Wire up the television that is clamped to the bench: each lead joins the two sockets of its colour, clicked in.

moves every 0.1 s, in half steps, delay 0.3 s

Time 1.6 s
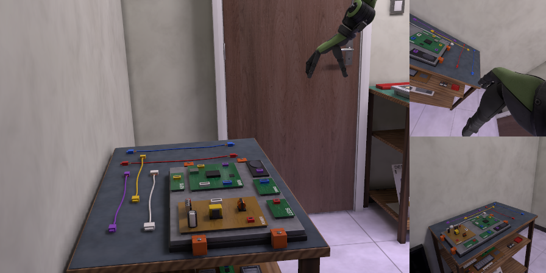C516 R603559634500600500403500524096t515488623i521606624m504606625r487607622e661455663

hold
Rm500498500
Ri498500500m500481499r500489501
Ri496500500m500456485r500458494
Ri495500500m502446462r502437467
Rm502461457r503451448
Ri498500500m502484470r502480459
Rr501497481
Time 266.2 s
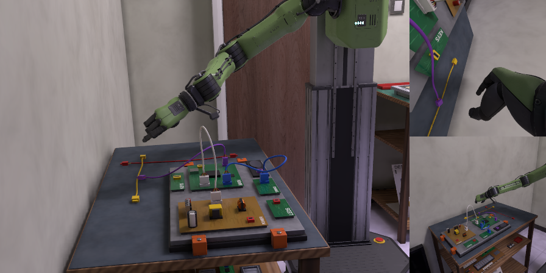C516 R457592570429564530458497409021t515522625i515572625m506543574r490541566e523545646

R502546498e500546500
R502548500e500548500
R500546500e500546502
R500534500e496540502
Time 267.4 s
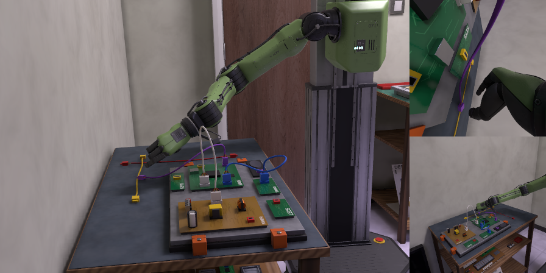C516 R457609570429563530458496409021t515522625i515572625m506543574r490541566e522562646

R477536511496498496500
R477536511496498496500
R479530510496498496500
R483522508
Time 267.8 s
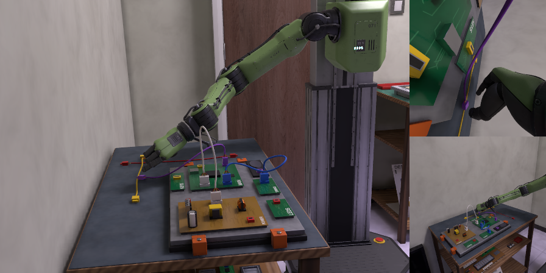C516 R453614572429564529459496409021t515522625i515572625m506543574r490541566e523563647

R489516505498500498500
R494512503
hold
R498502502
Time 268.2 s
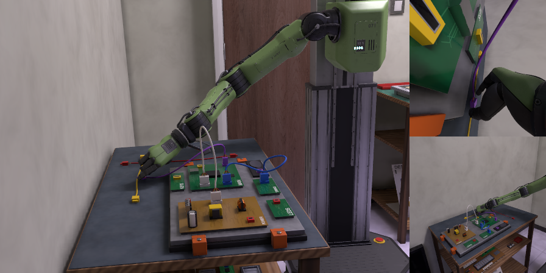C516 R449620574431567527460495409021t515522625i515572625m506543574r490541566e524565645

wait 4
R500498500
hold
hold
hold
Rt500506500i500495500
hold
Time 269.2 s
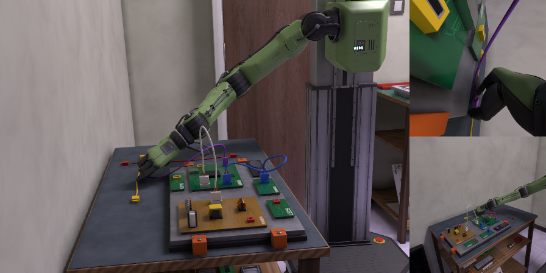C516 R449621574431567527460495409021t515522625i515572625m506543574r490541566e525566645

Rt500506500i500495500
Rt500505500i500495500
Rt500505500i500495500
Rt500505500i500494500
Rt499505500i500494500
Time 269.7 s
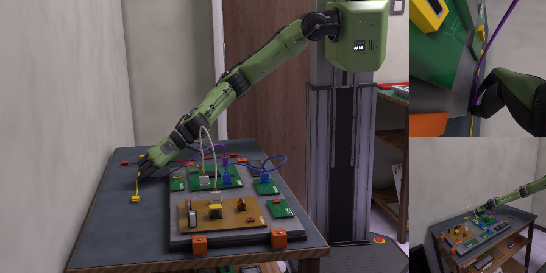C516 R449621574431567527460495409011t515529625i515566626m506543574r490541566e525566645

Rt499505500i500494500
Rt500504498i500495498
Rt502512496i502488496m500501498r500500497
Rt503519493i503482493m500500497
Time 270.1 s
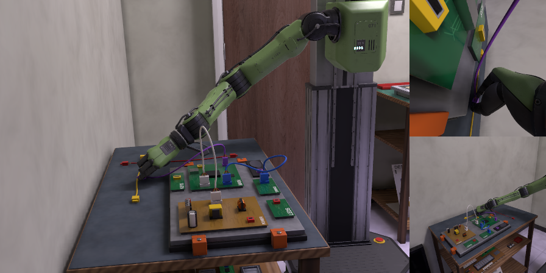C516 R449621574431567527460495409004t515533625i515561626m506543574r490541566e525566645

Rt503521492i503481492m500500497r500500497
Rt503521492m500500497r500500497
Rm500500497r500500497
Rt503520493i504481493m500500497r500500497
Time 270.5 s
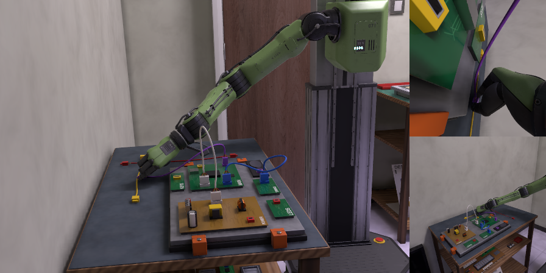C516 R449621574431567527460495409002t515534624i516559625m506544571r490541563e525566645

Rm500500497r500500497
hold
Ri501480492m500500497r500501497
hold
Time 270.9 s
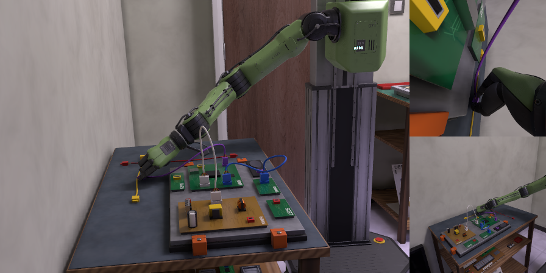C516 R449621574431567527460495409002t515535624i518560626m506544568r490541559e525566645

Rt505520493m500500497
Rm500501498r499501499
hold
hold
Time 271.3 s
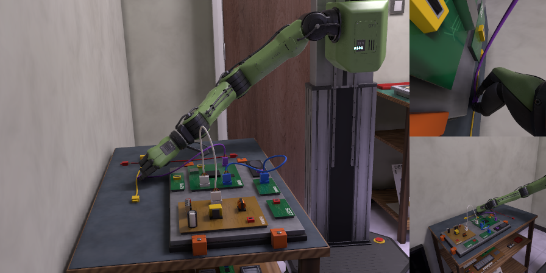C516 R449621574431567527460495409002t514535624i517560626m506544565r490542557e525566645

R500480498500504502500t503519493i502481493m500500499r500501500
R498460498498512504500
R492450499486532496500
R490450497471552489500t503518494i503482493
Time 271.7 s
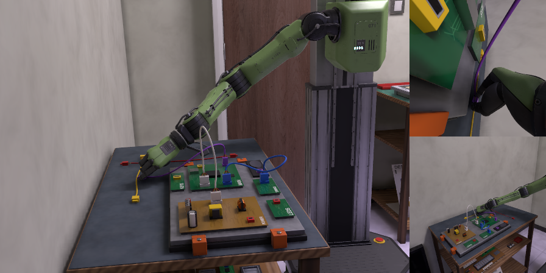C516 R449620574431567527459495409003t515534624i516560626m506545563r489543556e524565645

R505436489463562486500
R526422481461564487500
R551410478463556492500
R569406476464548494500i503483494
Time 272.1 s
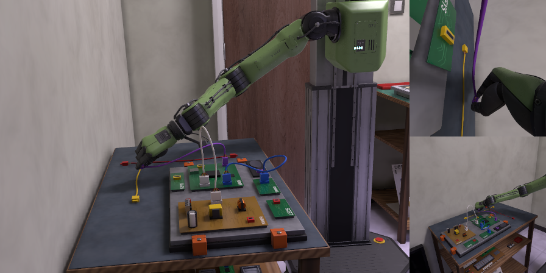C516 R448611574442574535437486424003t516534624i516560626m506545563r489543556e524563642

R583412477466538496500
R591420478468530498500
R601434479466522498500
R607444478464516498500
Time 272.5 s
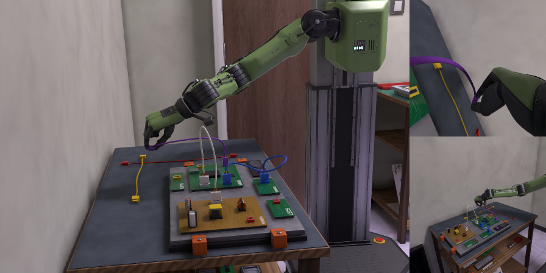C516 R462592568461587529411474462003t516534624i516560626m506545562r489543556e524560635

R613462477464508498500
R615476479462502496500
R617496479460496493500
R619510480461492489500
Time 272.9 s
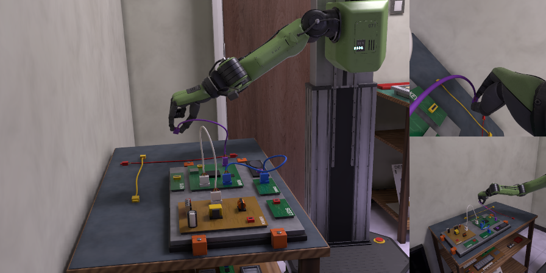C516 R483580562464593511408467481003t516534624i516560626m506545562r489543556e524561635

R619526482462492483500
R616536485462494478500
R612550493465496472500
R607562498467500468500
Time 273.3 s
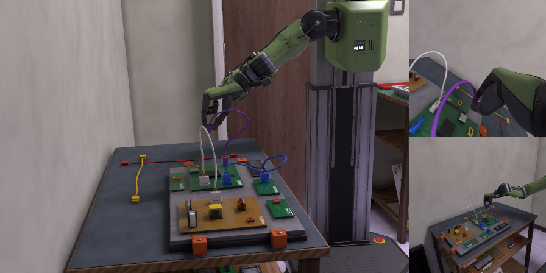C516 R507581557471594483406469487003t516534624i516560626m506545562r489543556e528567637

R594576505474504465500
R577586511480506465500
R547578509489504477500
R520558504495502487500
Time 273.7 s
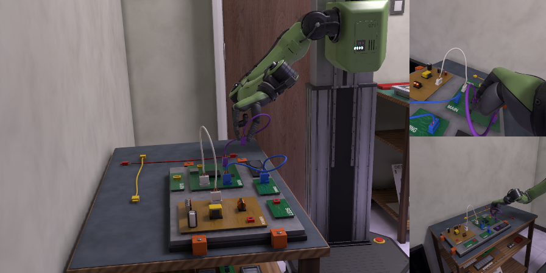C516 R527590556488592462402484492003t516534624i516560626m506545562r489543556e533576641

R504530498t501518494i503481493
R500512498500500498500
hold
R502500500
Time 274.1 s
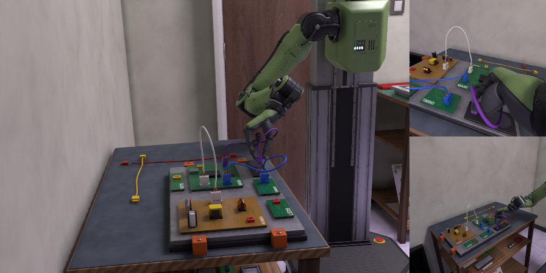C516 R535605557500590456400498495003t515534624i516560626m506545562r489543556e540584648

R502498500
R500486500500502500500
R500474500500506500500
R500466500502508500500
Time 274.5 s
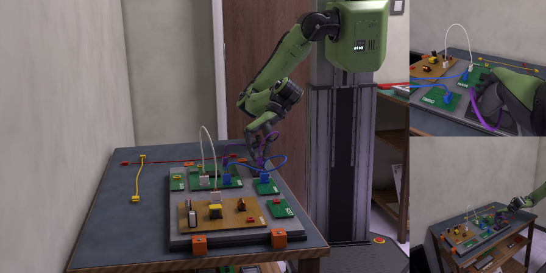C516 R536605557501590456400498495003t514534624i516559626m506545562r489543556e540584648

R500468500502508500500
R500480500502506500500
R500492500
hold
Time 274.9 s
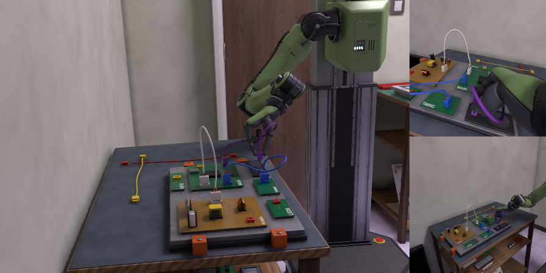C516 R535599557498590456400498500003t514534624i516559626m506545562r489543556e540583644

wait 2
R500510500e500512500
R500526500e500526500
R502538500e500538500
R502536500e500538500
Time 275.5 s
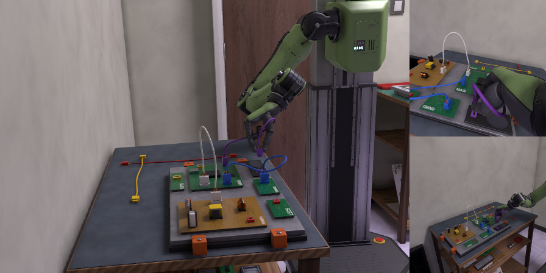C516 R535598557498590457400498501003t514534624i516559626m506545562r489543556e540583643

R502522500e500526500
hold
hold
R500500500
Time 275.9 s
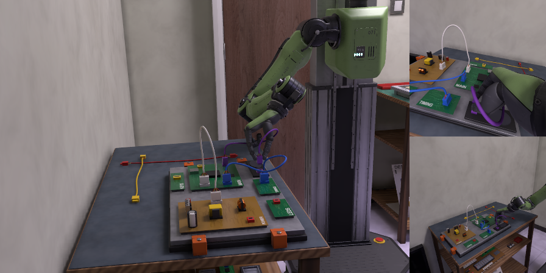C516 R535605557498590457400498501003t514534624i516559626m506545562r489543556e540591643

hold
hold
hold
R500502500500498500500
R500506498502496500500
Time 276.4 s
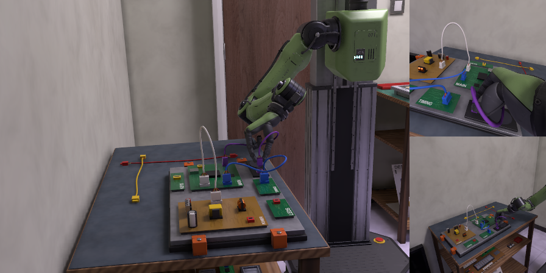C516 R535605557498590457400498501003t514534624i516559626m506545562r489543556e540591643

R500510496504494500500
R500510496504494500500
R500506498
R500504498
R500502496
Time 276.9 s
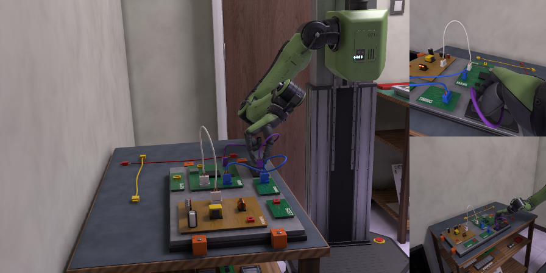C516 R535607556498591459400497498003t514534624i516559626m506545562r489543556e541591643

R502502498
R502502502
R501500506
R499500506
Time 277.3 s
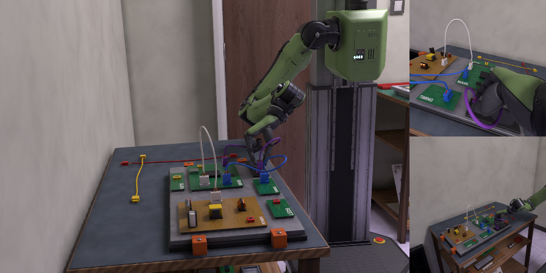C516 R535608556499591459400498497003t514534624i516559626m506545562r489543556e541592643

R498502502
R496502498502500500500
R499502494
R503502494500500498500
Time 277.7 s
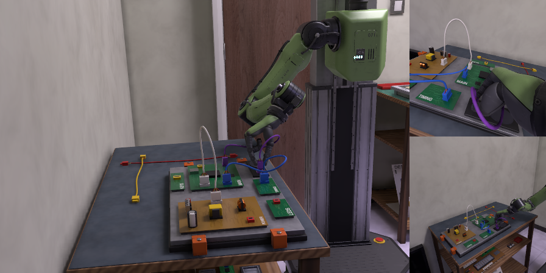C516 R536608557499591459400497497003t514534624i516559626m506545562r489543556e541591644

R504502498
R504502502
R502502504
R500502504
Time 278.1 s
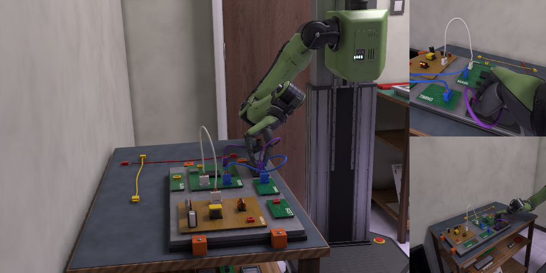C516 R536608556499591459400498497003t513534624i516559626m506545562r489543556e541592643

R496504502504494504500
R496504498505488507500
R498504496507484507500
R501504494505484507500
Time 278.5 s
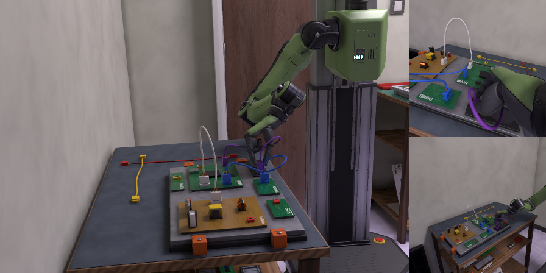C516 R536608557499592460400497496003t514534624i516559626m506545562r489543556e541592644

R502504498502494502500
R504504502496508496500
R503504506493520489500
R501504506491526487500
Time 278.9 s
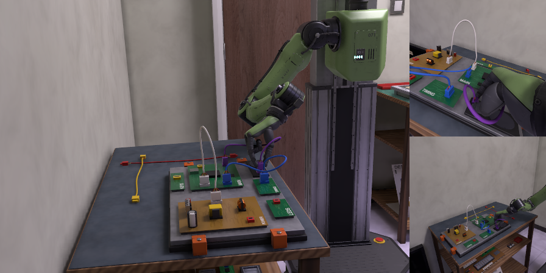C516 R536608556499593463401493487003t514534624i516559626m506545562r489543556e540591644

R497506506495522491500
R495506506498512496500
R496506504504496502500
R496506502507482509500
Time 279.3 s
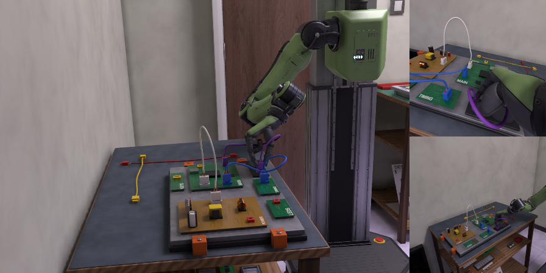C516 R536608557499591458400499500003t513534624i516559626m506545562r489543556e541592643

R498506502509476513500
R500506504507476511500
R502506502502490504500
R500508502500506496500
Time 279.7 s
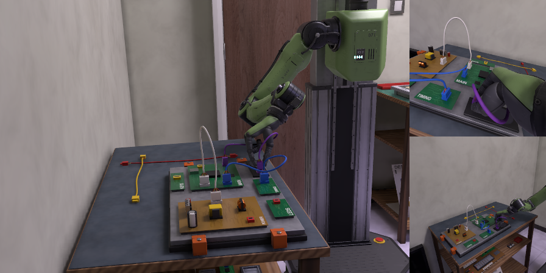C516 R535609557498592461400495493003t516534625i516559626m506545562r489543556e540591645

R500508502501510494500
hold
hold
hold
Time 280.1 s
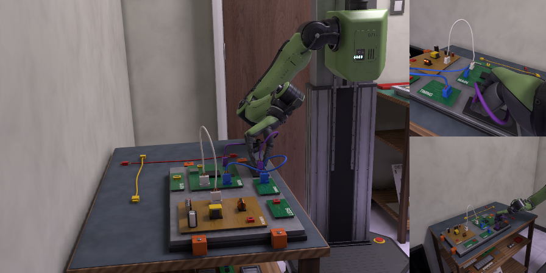C516 R536609557498592461400495492003t516534625i516559626m506545562r489543556e540591645

R500506502
R498504500500502498500
R498504500500504498500
R498502500
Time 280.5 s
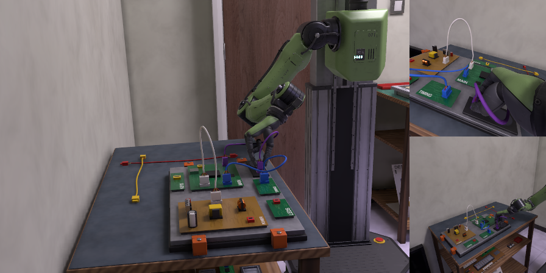C516 R536609558498592461400495492003t516534625i516559626m506545562r489543556e540591645

R496502500500502500500
R496502500500500500500
R496504502502498502500
R498504502
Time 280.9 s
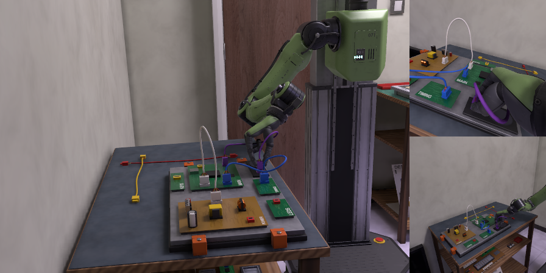C516 R535608557498592461400495494003t516534625i516559626m506545562r489543556e540591645

R498506502502496502500
R500508500502494502500
R500508502
R498508502500502498500
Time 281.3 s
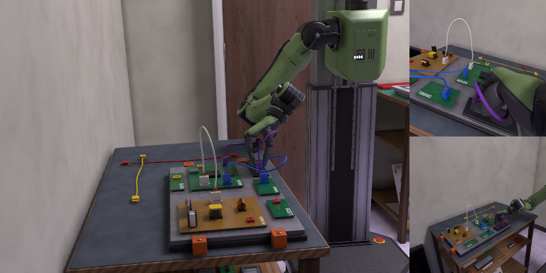C516 R535609557498592461400494492003t516534625i516559626m506545562r489543556e540591645

R498510502
R498510502502500500500
R498510504502496502500
R498510502502498500500
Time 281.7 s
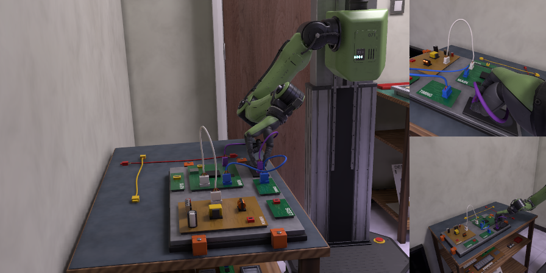C516 R535609557498592461401494492003t516534625i516559626m506545562r489543556e540591645

hold
hold
R498510502
hold
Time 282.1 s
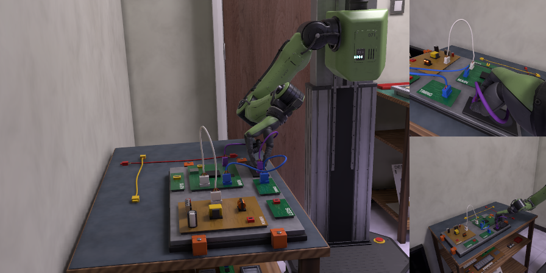C516 R536609558498592461401494490003t516534624i516559626m506545562r489543556e539591646

hold
R498508500502502498500
R498504500502504498500
R498502500500504498500
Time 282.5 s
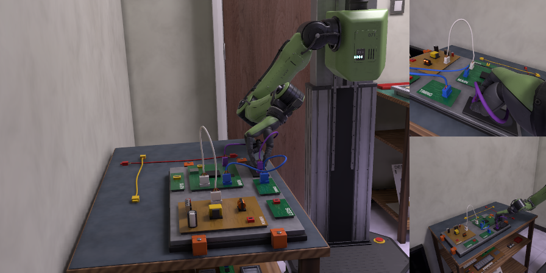C516 R536609558498592461401494490003t516534624i516559626m506545562r489543556e540591646

R498500500500504498500
R498498500
R498498500500502500500
R498498500498502500500
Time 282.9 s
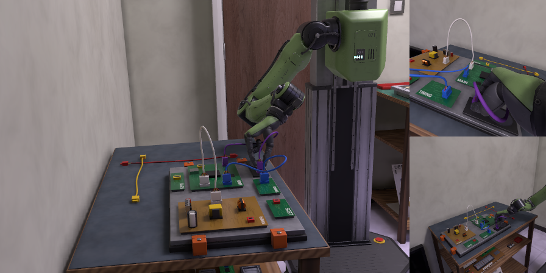C516 R535609557498592461400495493003t516534625i516559626m506545562r489543556e540591645

hold
hold
hold
hold
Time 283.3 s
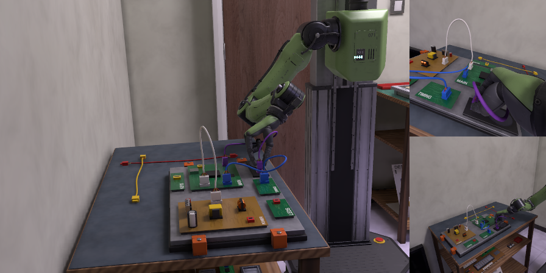C516 R535608557498592460400495494003t516534625i516559626m506545562r489543556e540591645

hold
R500500502502494502500
R502502502504490504500
R500502502502490504500
R500504502
R500504500500496502500
R498504500502496502500
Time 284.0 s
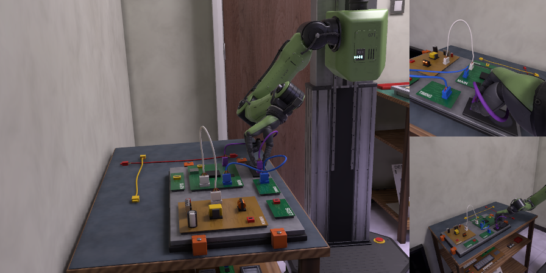C516 R535608557498592461401493490003t516534624i516559626m506545562r489543556e539591646

R498504502502502500500
R500506502500506496500
R500506502500502498500
R500506502500496502500
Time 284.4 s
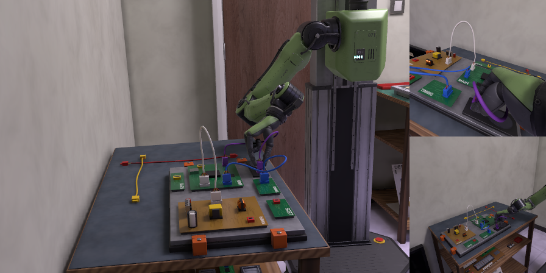C516 R535608557497592461401492487003t516534625i516559626m506545562r489543556e539590646

R498506502500498500500
R498506502500504498500
R498508500502502498500
R500508500502498500500
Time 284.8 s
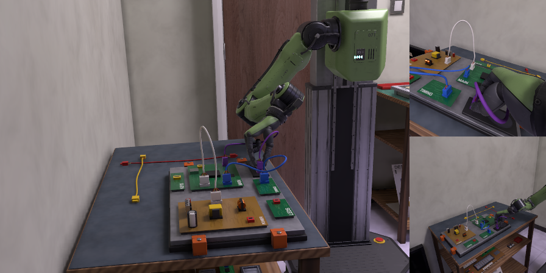C516 R535609558498592461401492487003t516534624i516559626m506545562r489543556e539590647

R500508502
hold
R498508502
hold
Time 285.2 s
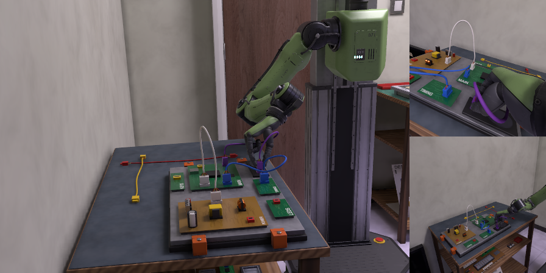C516 R536609558498592461401492487003t516534624i516559626m506545562r489543556e539590647

hold
R496508500502500500500t501524491i504477490
R494506499504498502500t502525490i505476489
R494504497504494504500i503475489
